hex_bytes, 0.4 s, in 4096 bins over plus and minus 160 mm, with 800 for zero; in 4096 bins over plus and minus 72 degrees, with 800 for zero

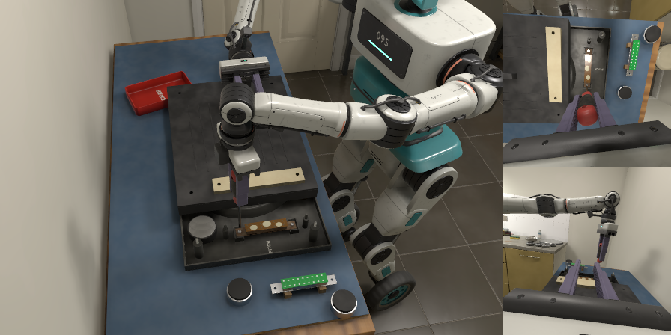R 11 794 930, 17 5 -98, -99 0 -17, 32. L -23 839 688, 0 100 0, 36 0 -93, 33. Base. Camera 1020, 1 74 67, 100 -1 0

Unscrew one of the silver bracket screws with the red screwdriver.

800800800800800800BFE7F37FE852800800839DB0800800800
